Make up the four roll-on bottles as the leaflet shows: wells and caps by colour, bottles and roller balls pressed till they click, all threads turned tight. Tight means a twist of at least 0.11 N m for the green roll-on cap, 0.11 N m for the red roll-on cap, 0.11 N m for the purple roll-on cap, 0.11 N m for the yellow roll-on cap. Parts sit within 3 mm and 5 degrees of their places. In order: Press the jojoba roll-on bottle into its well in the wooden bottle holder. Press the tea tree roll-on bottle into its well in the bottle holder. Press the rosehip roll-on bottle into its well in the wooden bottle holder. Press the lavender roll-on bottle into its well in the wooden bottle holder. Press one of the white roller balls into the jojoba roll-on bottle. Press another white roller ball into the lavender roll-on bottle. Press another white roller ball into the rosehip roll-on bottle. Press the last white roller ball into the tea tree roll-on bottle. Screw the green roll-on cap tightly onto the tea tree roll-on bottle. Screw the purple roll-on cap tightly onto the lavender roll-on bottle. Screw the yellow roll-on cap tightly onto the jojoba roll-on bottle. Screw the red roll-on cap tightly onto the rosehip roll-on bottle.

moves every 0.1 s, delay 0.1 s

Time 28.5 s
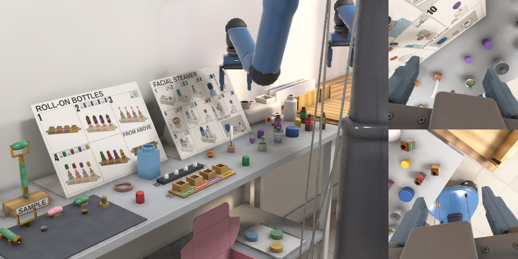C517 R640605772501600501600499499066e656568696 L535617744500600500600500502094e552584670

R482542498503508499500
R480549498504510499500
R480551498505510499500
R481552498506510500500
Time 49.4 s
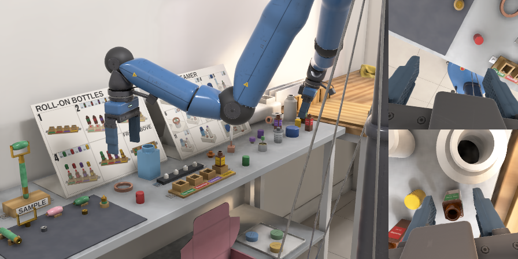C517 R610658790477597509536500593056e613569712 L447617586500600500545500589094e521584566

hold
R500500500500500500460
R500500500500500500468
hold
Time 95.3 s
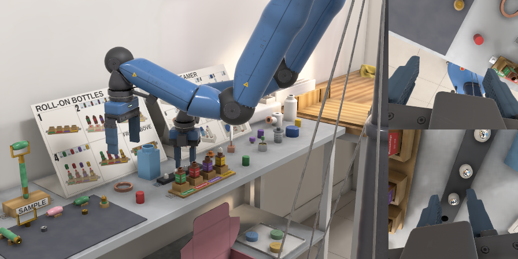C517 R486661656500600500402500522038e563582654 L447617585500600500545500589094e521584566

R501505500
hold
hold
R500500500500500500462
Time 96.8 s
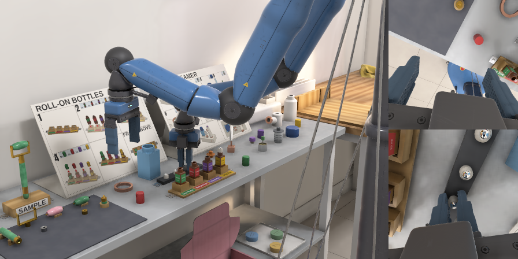C517 R487660656500600500402500522014e564582654 L447617585500600500545500589094e521584566

R507459494500501500500
R515454488
R522454483500502499500
R526464480500502499500
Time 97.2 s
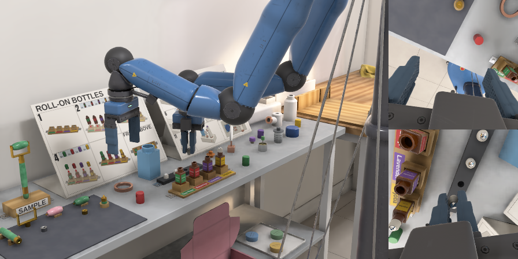C517 R493642651500600500403500523014e573586653 L447617585500600500545500589094e521584566

R526478480500502500500
R524496482
R521509484500501499500
R514514489
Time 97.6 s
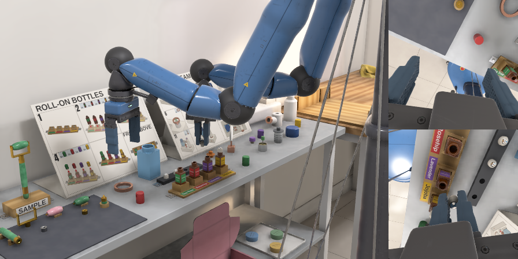C517 R503638643500600500403500525014e582589651 L447617585500600500545500589094e521584566

R506514495
R502509499
hold
R500501500
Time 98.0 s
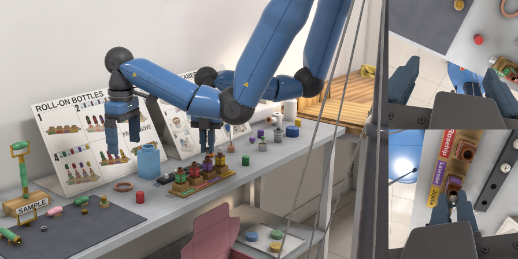C517 R505642642500600500403500525014e584589651 L447617585500600500545500589094e521584566

hold
hold
R500500500
R500502500
R500504500
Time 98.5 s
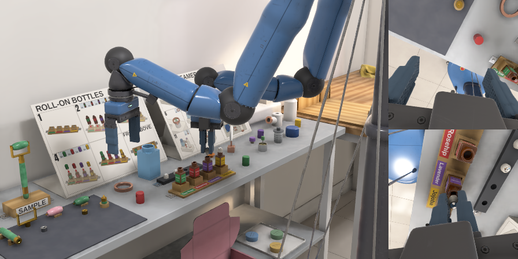C517 R505643642500600500403500525014e584589651 L447617585500600500545500589094e521584566

R500506500
R500506500
R500506500
R500507500
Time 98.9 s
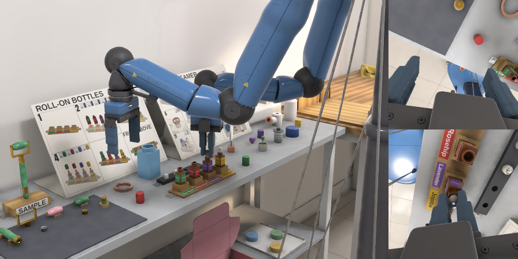C517 R504645642500600500403500525014e584589651 L447617585500600500545500589094e521584566

R500508500
R500509500
R500511500
hold
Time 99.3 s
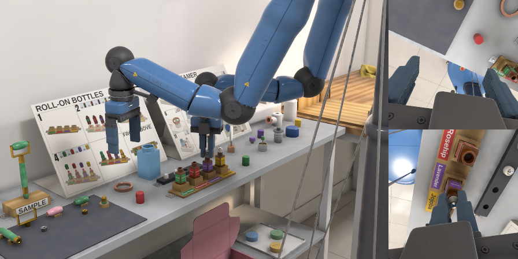C517 R504646642500600500403500526014e583589651 L448617585500600500545500589094e521583566

hold
R500509500
R500505500
R500503500
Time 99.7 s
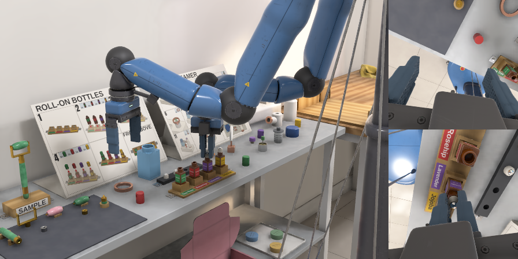C517 R505646642500600500403500525014e584589651 L448617585500600500545500589094e521584566

R500500500
R500499500
hold
hold
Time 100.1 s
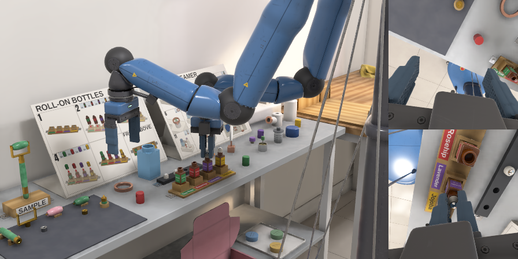C517 R505646642500600500403500525014e584589651 L447617585500600500545500589094e521584566

R500499500500500500516
hold
hold
hold
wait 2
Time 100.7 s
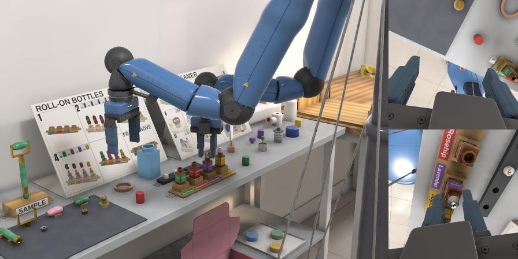C517 R504646642500600500403500525030e584589651 L447617585500600500545500589094e521584566

R500498500
R500493500
R500486500
R500479500500499500500
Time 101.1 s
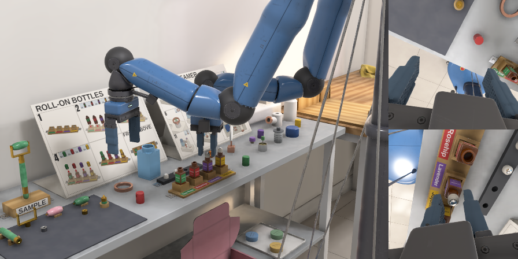C517 R504643642500600500403500525030e584589651 L447617585500600500545500589094e521584566

R498476501500495500500
R492479502500487500500
R485485503500479500500
R477494505500472500500
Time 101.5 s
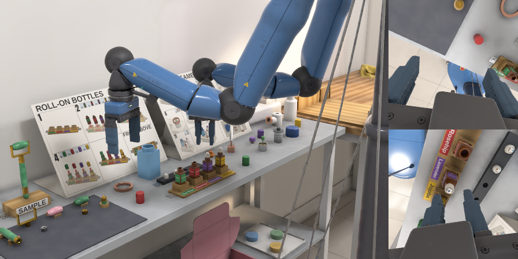C517 R501634643500600500400500507030e580588651 L447617585500600500545500589094e521584566

R470502506500465500500
R466513507500460500500
R466524507500457500500
R471533507500458501500
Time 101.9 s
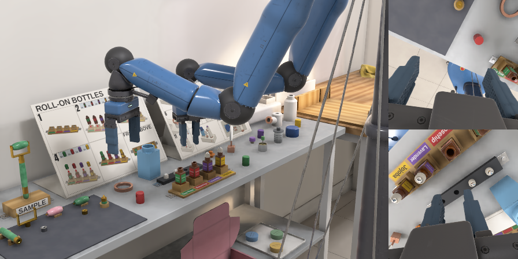C517 R487640646501600500413501451030e566583651 L447617585500600500545500589094e521584566

R478536505500462501500
R485534503500472501500
R491528502500482501500
R496520501500491501500
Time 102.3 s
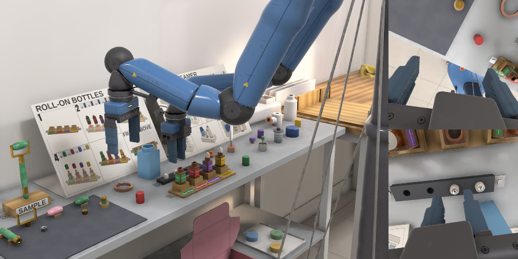C517 R480654647500600500442500419030e557578651 L447617585500600500545500589094e521584566

R499511501500497501500
R500504500
R500501500
hold
